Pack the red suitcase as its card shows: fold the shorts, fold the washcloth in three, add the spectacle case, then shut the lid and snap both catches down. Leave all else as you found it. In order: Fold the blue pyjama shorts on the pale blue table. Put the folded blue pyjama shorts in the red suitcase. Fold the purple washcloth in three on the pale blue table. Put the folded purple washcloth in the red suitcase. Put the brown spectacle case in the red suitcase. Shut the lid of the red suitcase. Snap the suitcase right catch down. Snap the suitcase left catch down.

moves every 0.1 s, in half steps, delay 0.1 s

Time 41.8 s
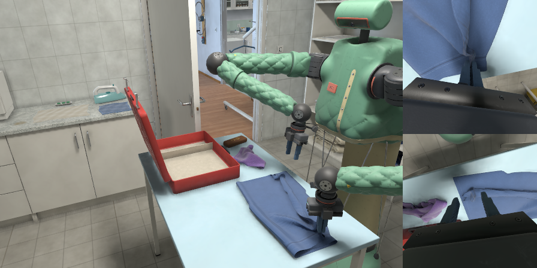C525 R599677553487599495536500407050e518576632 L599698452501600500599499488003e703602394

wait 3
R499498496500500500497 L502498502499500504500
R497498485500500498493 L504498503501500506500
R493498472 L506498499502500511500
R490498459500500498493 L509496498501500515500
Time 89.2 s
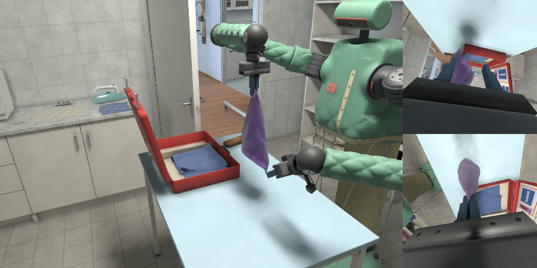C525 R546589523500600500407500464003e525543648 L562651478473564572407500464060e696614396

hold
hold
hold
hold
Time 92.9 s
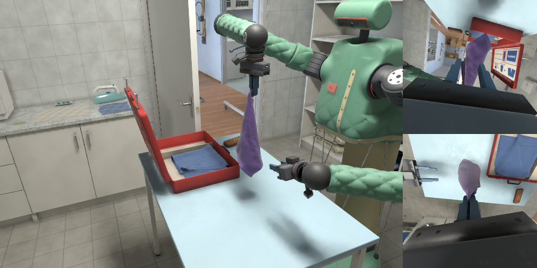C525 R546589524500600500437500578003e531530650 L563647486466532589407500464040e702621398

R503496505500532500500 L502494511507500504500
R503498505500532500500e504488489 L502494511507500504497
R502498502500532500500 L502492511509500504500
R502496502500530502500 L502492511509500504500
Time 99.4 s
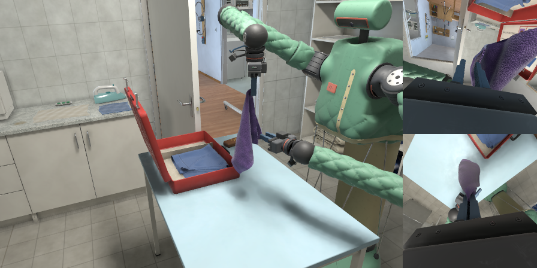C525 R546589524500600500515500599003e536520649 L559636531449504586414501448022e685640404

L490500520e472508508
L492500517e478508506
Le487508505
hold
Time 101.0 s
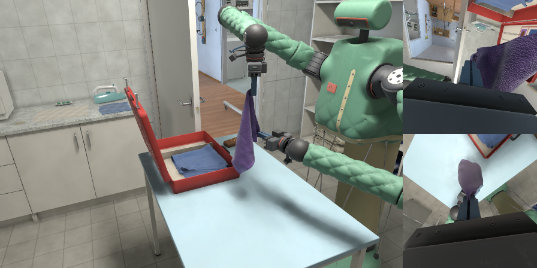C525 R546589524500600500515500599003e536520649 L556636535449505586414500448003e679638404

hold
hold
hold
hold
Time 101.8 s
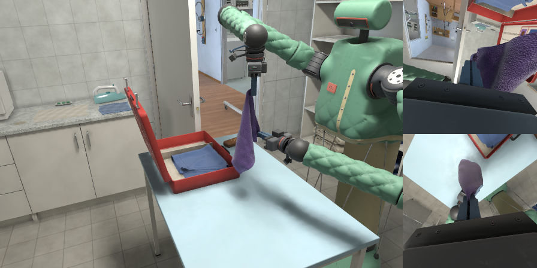C525 R546589524500600500515500599003e536520649 L556636535449505586414500448003e679638404

hold
hold
hold
hold
hold
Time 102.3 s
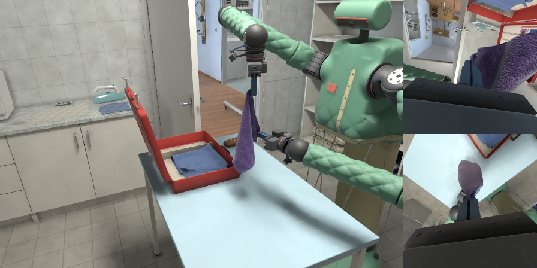C525 R546589524500600500515500599003e536520649 L556636535449505586414500448003e679638404

hold
hold
Le502530513
Le505544517
Le506546520
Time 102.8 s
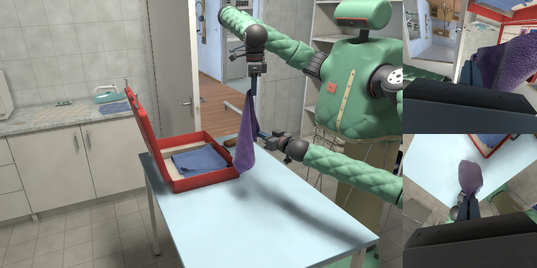C525 R546589524500600500515500599003e536520649 L556636535449505586414500449003e679639405

Le506544520
Le506546522
Le506546522
R500498502500502500500 L500498502500498500500
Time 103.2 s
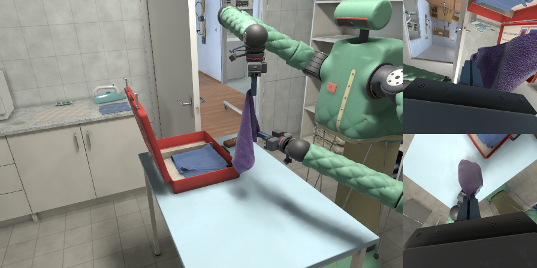C525 R546589524500600500515500599003e536520649 L556636535449505586414500449003e681647408

R496498501500506500500 L498498500498494500500
R490498498500512502500 L492498498495490497500
R485498495500516502500 L491498496493486494500
R485500493500518500500 L491496496493484494500
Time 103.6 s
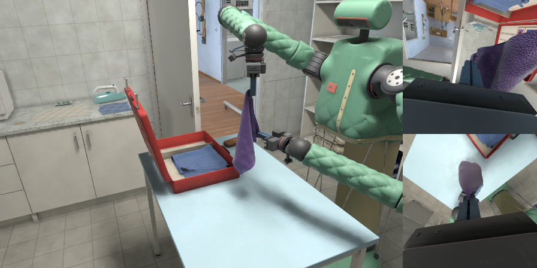C525 R545589523500600500519500598003e536519649 L555637534445507583416501445003e681645407

R485500493500516500500 L495496497495486497500
R485498495500516500500 L496496497495488497500e487472491
R485500493498518500500e500502482 L495498497493486494500e499512504
R482500490498522502500 L491496494491480494500e504552519
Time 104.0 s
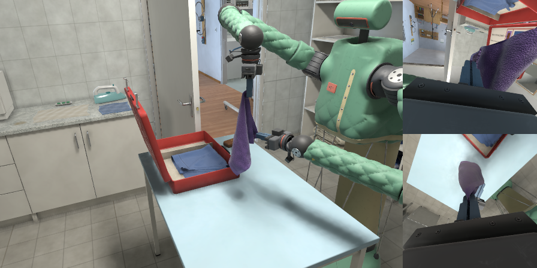C525 R541590521500600501531499595003e536519647 L554637532438512577422501437002e678633402

R478500487500524502500 L491496492491476492500e508572528
R475504485500526500500 L490498488491474492500
R475504485500526500500 L489496485491476492500
R473506484500524500500 L491498486492478490500
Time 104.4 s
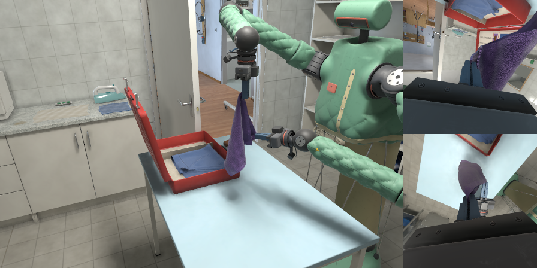C525 R537590518500600500545500589003e537517643 L552636530429519568431500427002e680645407

R475506485500522502500 L493496486493478486500
R475504483500520502500 L495496487491478486500
R475504483500520500500 L495496485491480486500
R475506483500522500500 L495496485491480484500
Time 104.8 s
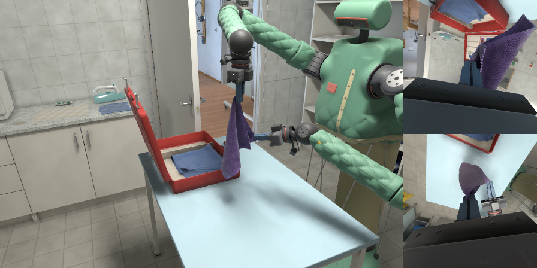C525 R531592513499600500561500579003e537517639 L549636526420531552446501416002e678652411

R477508481500520502500 L495496485491480484500
R475506481498520502500 L497496485491480484500
R477506481498520500500 L499498484491480486500
R479508481500520500500 L499496485491480486500
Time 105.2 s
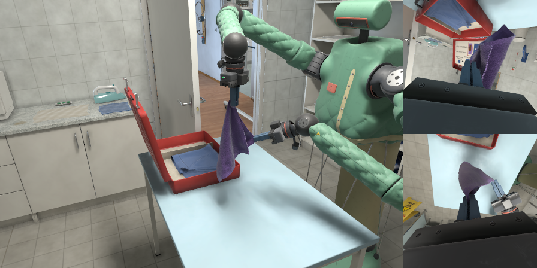C525 R525594508499600500572500569003e537518634 L548636522418543538458501409002e672652412

R479510481500520500500 L499496484493480484500
R480510479500522500500 L501496484493480482500
R482508480500522500500 L503496484495480483500
R484510480500520502500 L503494484496480481500
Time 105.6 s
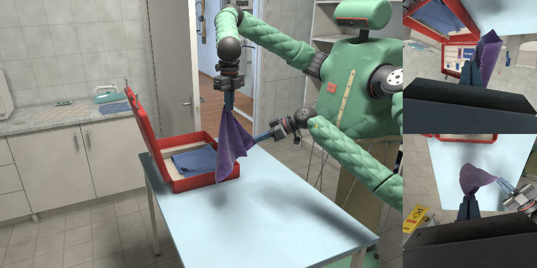C525 R521597504500600500580500559003e537519628 L548636518419552526470500405002e665651414

R484510480498520502500 L504494482498482481500
R484510478498520500500 L504492482498482481500
R484510478500520500500 L504494480498482481500
R486512479500520502500 L504492478496482481500
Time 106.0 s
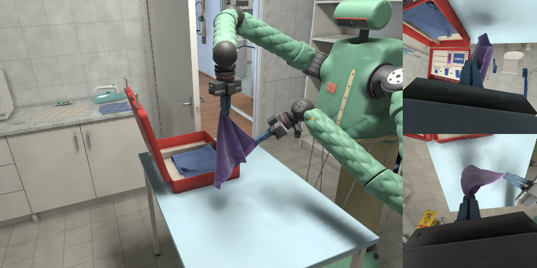C525 R516600498500600500589500545003e537521622 L549635513425565512486502401002e658649415

R488512479500520502500 L506492481498482481500e467476499
R488512477500520500500 L508490483498480481500e469468494
R488514477500520500500 L508492481498482481500e472470498
R490516478500520500500 L506492479498482481500
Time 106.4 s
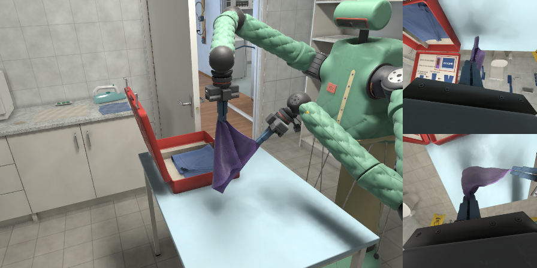C525 R513603493500600500595500531003e537522616 L549634508434575501500501400002e651644414

R490518478500518500500 L508492479500484480500
R489518475498518502500 L510492480502486478500
R491518474498518502500 L508492479502486478500e486480497
R493520476500516500500 L508492479502486478500e491462486
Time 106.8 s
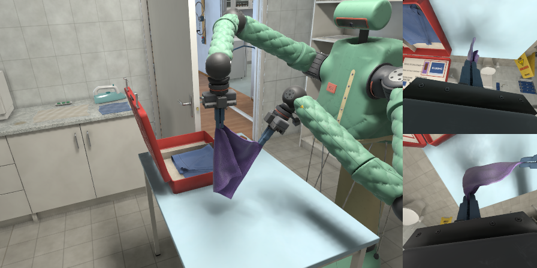C525 R510608487500600500598500518003e538525609 L551633503446584494511501401002e646640415

R493522476500516500500 L510490480502486478500e494446478
R493526474500518500500 L510492480504486478500e496442481
R495524474500518502500 L508492479504486478500e498444481
R497526475500518502500 L508492479505486476500e497444483
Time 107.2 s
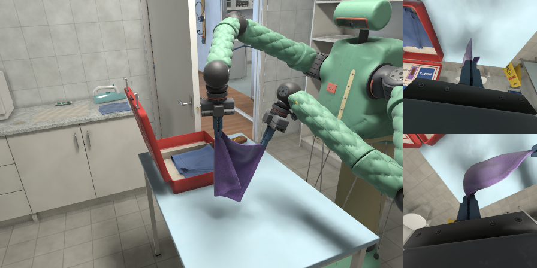C525 R508613481500600501600500505003e538528602 L553632498461592492521500402002e644629411

R497526477498516500500 L510490482505488476500e499444484
R494526478498512500500e504532450 L508490483507490477500e500450488
R496530481500512500500e516520442 L506490483507492477500e502452490
R498528479500510502500e523510437 L508488483507494477500e500452490
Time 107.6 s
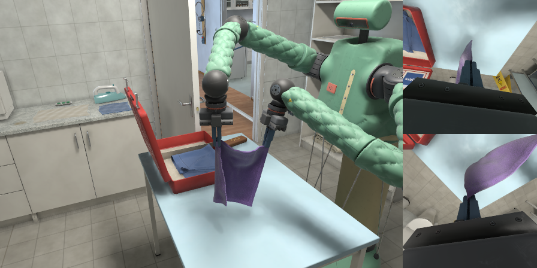C525 R507619476500600500600500495003e539531595 L554631494476597492529500404002e644616408

R500528482500510502500e523512439 L507488485506494479500e500454492
R499524485500508500500e520516445 L504490489508494481500e499456494
R498520491500508500500e516518450 L504492493506496483500e499460496
R501514496e510520461 L503494496504496489500e498472498
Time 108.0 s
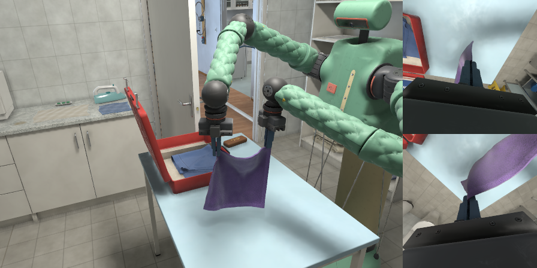C525 R506627470500600501599500487003e545529586 L555630489494600498534500406002e644605405

R500506498e504524470 L502494498501498494500
R502500500498502500500
hold
hold
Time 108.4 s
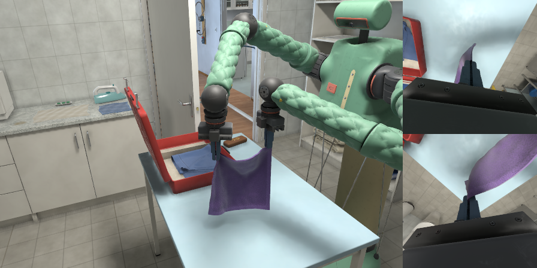C525 R506629469500600501599500485003e547528583 L555629488500600500535500406002e644601405

hold
hold
hold
hold
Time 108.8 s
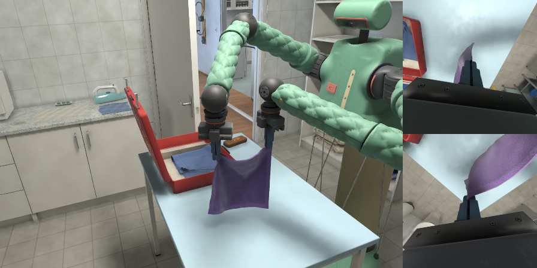C525 R506629469500600500599500484003e546528583 L555629488500600499535500406002e645601405

R501496504
hold
hold
hold
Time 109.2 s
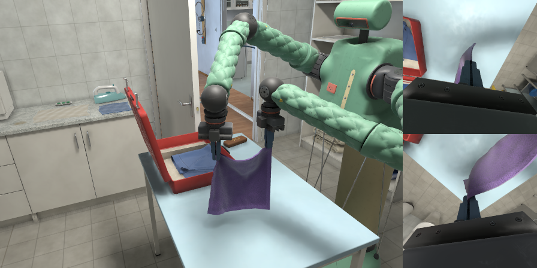C525 R506629469500600500599500484003e546528583 L555629488500600499535500406002e645601405

hold
hold
hold
hold
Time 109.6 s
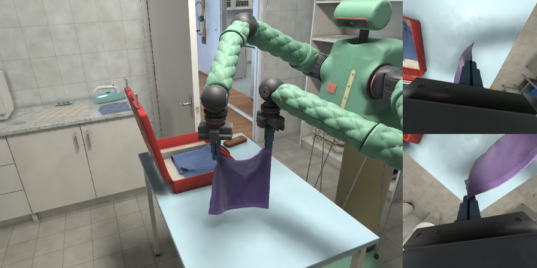C525 R506629469500600500599500484003e546528583 L555629488500600499535500406002e645601405

hold
hold
hold
hold
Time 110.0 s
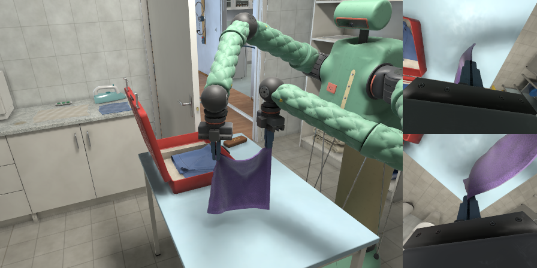C525 R506629469500600500599500484003e546528583 L555629488500600499535500406002e645601405

hold
hold
hold
hold
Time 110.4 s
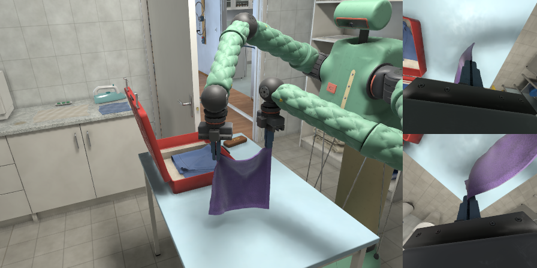C525 R506629469500600500599500484003e546528583 L555629488500600499535500406002e645601405

hold
hold
hold
hold
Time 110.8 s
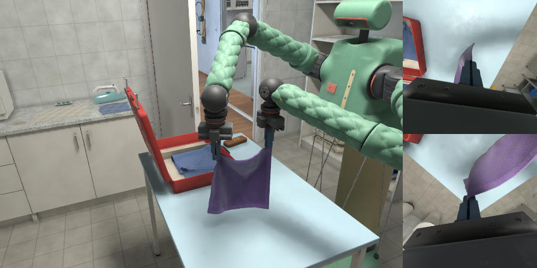C525 R506629469500600500599500484003e546528583 L555629488500600499535500406002e645601405

hold
hold
hold
hold
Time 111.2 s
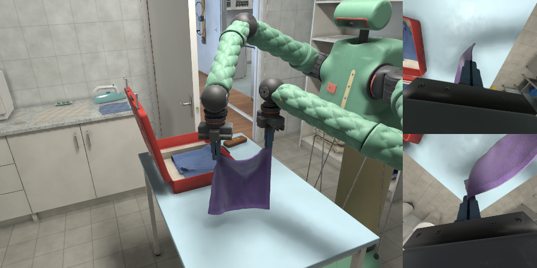C525 R506629469500600500599500484003e546528583 L555629488500600499535500406002e645601405

hold
hold
hold
hold
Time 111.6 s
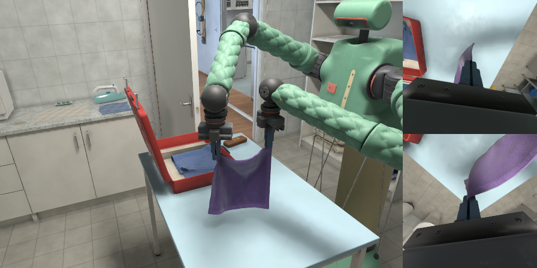C525 R506629469500600500599500484003e546528583 L555629488500600499535500406002e645601405

hold
hold
hold
hold
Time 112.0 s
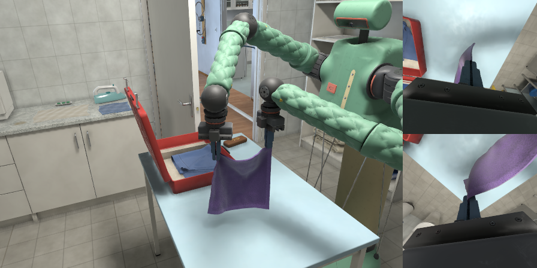C525 R506629469500600500599500484003e546528583 L555629488500600499535500406002e645601405

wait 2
R502500498 L504500501500498500500
R505506495 L505502495
R506512489 L509508487
R508518483 L511512484
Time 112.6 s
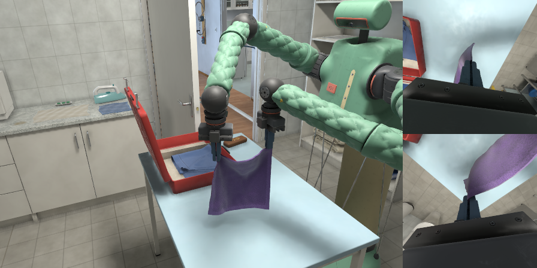C525 R507630468500600500599500484003e547529582 L556630487500600500536500407002e646601404

R510524480 L514518482
R511530478e506548450 L514524480e528508493
R510532480500500500500e507548448 L514528480500498498500
R510532482 L512528482
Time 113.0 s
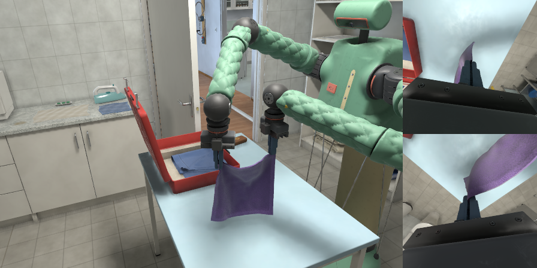C525 R508636463500600500599500484003e548533577 L558634483500600500536500407002e651602402

R509536484 L509534484
R507538487 L507538487
R502538498 L502538498
R498534512e497540477 L498534512
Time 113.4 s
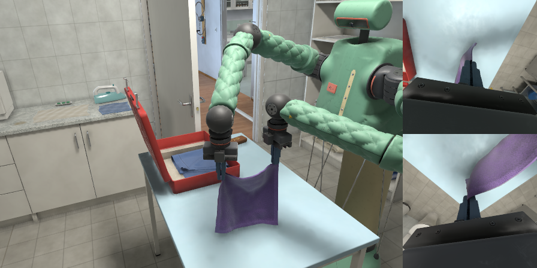C525 R510644459500600500599500485003e548539571 L560642479501600500537500407002e656605401

R493532525e492534490 L492532527
R491528535 L489528534
R488528538502500500500 L488528536502500502500
R488528536504500501500 L489528534504500503500
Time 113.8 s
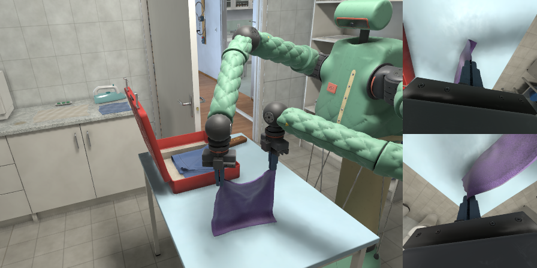C525 R508651462500600500599500485003e547540573 L559649482501600500537500407002e653609402

R489526534504500503500 L491526535504500501500
R489524534504500503500 L491524535504500501500
R491524535504500501500 L488524536504500503500
R490524537504500501500 L488526536504500503500
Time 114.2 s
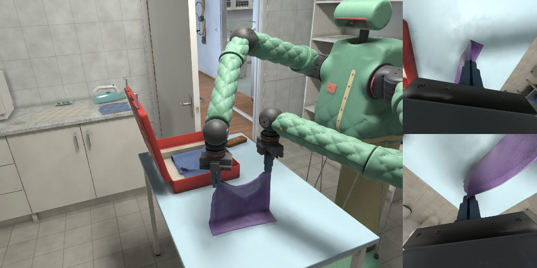C525 R505658470499600503599501485003e545542575 L556656489500600502536502407002e649613405

R488524536504502503500 L488526536504500501500
R488526536504502503500 L489526534504498501500
R489528534 L488528536504498503500e476518516
R489526534502500500500 L491528535
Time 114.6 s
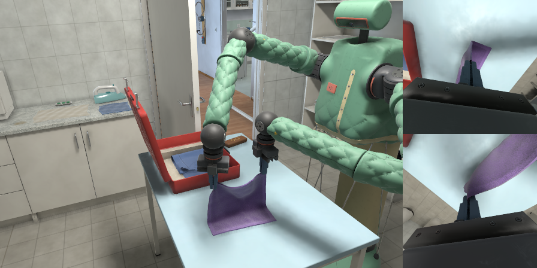C525 R503665477498600506599503485003e543543577 L553663497499600505537505407002e644618408

R489526534504500501500 L491526535502500500500
R491528535 L489528534504500501500
R491528533502500502500 L489528532
R491528535 L491528535502500502500
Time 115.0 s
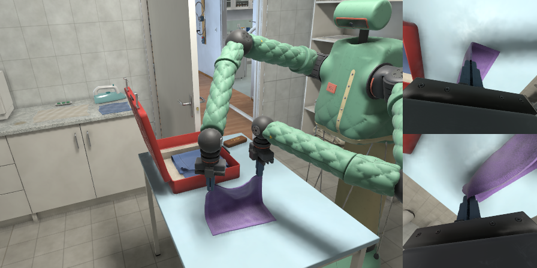C525 R500671484498600508599504485003e541545580 L551669503498600507537508407002e640621411

R489526532 L491526533
R489528534498500500500 L489528532498500500500
R489528532496500497500 L489528532496500499500
R489528532495502497500 L489528532494500499500
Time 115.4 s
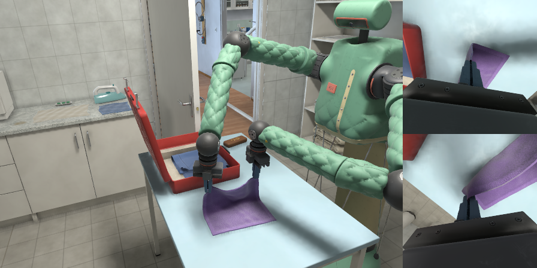C525 R498678491497600508599504485003e538547583 L548676510497600507536508407002e635626415

R492528531494502499500 L491530533495500497500
R492528531494500499500 L492530531495500497500
R492526527494500499500 L492526527494500499500
R493522525494500499500 L493520523494500499500
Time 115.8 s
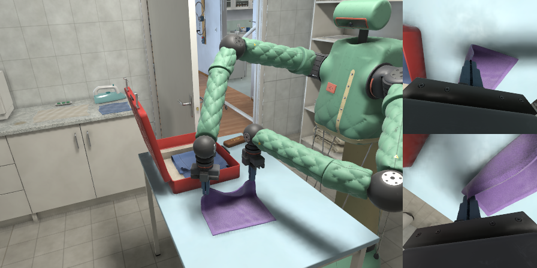C525 R495684496499600504599502485003e534550588 L546682516499600504536504407002e628630420

R496514518496500499500 L496514520
R498508512 L498510512498498500500
R501502506
L501498504
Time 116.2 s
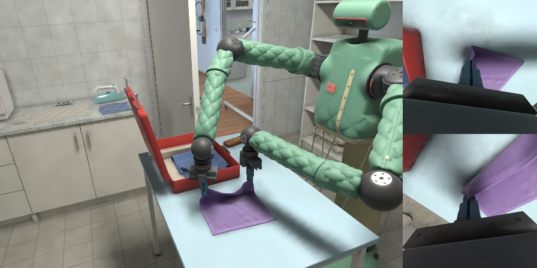C525 R494689500500600501599500485003e532552592 L544687520500600501537500407002e625632423

R502496502
hold
hold
hold
R502496500 L502498498502500500500
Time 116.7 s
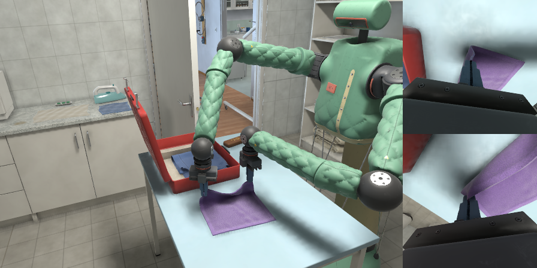C525 R494689501500600501599500485003e532553592 L544687520500600501537500407002e624632423

R502496498504500501500 L503498495504500501500
R504498493507498504500 L508498489507500504500e522498484
R504500489511496504500 L511498484511500506500
R507500487515496505500 L513500478515500507500
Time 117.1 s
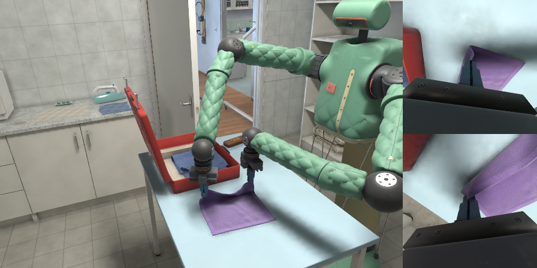C525 R494689499498600505599502486003e533553589 L545687518498600505537505407002e627632421

R506502489517496508500e512540451 L513504478515502505500
R507504487517496508500e511546457 L512506480517502506500
R506508489517496508500 L510508482517502508500
R506508489517498506500 L509510484517504508500
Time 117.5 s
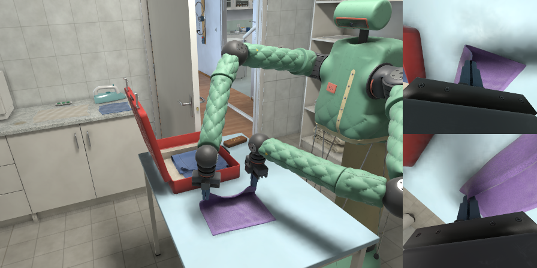C525 R495691496494598517599508490003e536556581 L548689513494598517535518408002e638633415

R506510489517498506500 L509510484517504508500
R506512489517496506500 L510512482516504509500
R507512487517496508500 L511516484516504509500
R506514489517496508500 L509516484519504508500
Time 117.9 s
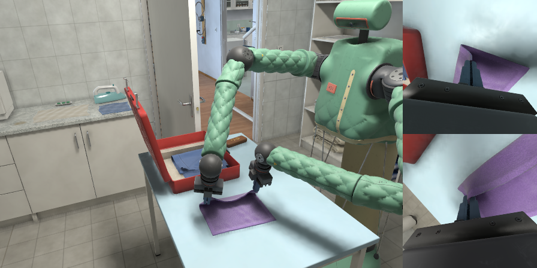C525 R496694493490595529599513494003e541561571 L550692509489595528530531410002e649635411

R506516491517498508500e516572454 L509518486519504508500
R504516491517498506500e514578462 L509520487517502508500
R502518492517498506500e517582459 L509522487515500507500
R502516492515498505500e520574463 L506520491515502507500
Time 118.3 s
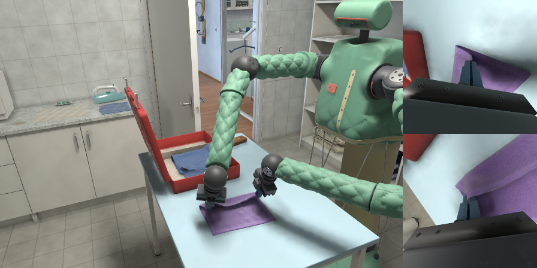C525 R497697491486591540598517497003e545569563 L551696505485591540527542414002e660637408

R503514495513500505500e519572467 L506518491513502507500
R503510496509500506500e516562471 L505514495509500504500
R504506499505500503500e512550482 L504508499505500503500
R502498502504500503500
